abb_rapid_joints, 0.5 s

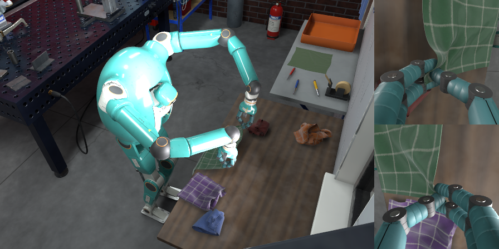R joints 77 41 -68 75 88 -86 47, 512 -131 868, -11 8 -99, 99 2 -11, 0, tips 0 2 141, 12 5 146, -12 0 144. L joints 101 46 -111 78 123 -58 37, 510 150 869, -10 -15 -98, -100 2 10, 0, tips 0 0 141, 12 -5 146, -12 -1 144. Torso joints 486. Base. Camera 805 -1054 2078, -33 63 -70, 90 42 -4
T_ROB_R: MoveAbsJ [76.8,40.7,-67.5,74.9,87.5,-85.9,47.4], vmax, fine, tool0;
T_ROB_R: g_MoveTo 0.0;
T_ROB_R: Set_thumb [0.0,2.2,141.0];
T_ROB_R: Set_index [11.5,5.1,146.4];
T_ROB_R: Set_middle [-11.5,-0.1,143.5];
T_ROB_L: MoveAbsJ [100.6,45.6,-111.4,77.6,122.7,-57.8,37.2], vmax, fine, tool0;
T_ROB_L: g_MoveTo 0.0;
T_ROB_L: Set_thumb [0.0,-0.3,141.0];
T_ROB_L: Set_index [11.5,-5.3,146.2];
T_ROB_L: Set_middle [-11.5,-1.2,143.6];
Set_torso [485.6];
Set_base [0.0,0.0,0.0];

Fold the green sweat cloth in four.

T_ROB_R: MoveAbsJ [78.5,35.6,-67.4,62.2,85.3,-83.6,40.2], vmax, fine, tool0;
T_ROB_R: Set_thumb [0.0,15.6,132.8];
T_ROB_R: Set_index [11.5,-12.5,136.9];
T_ROB_R: Set_middle [-11.5,-10.5,137.4];
T_ROB_L: MoveAbsJ [97.6,40.6,-108.8,65.0,122.9,-59.8,32.4], vmax, fine, tool0;
T_ROB_L: Set_thumb [0.0,-13.9,132.6];
T_ROB_L: Set_index [11.5,11.3,137.3];
T_ROB_L: Set_middle [-11.5,10.2,137.5];
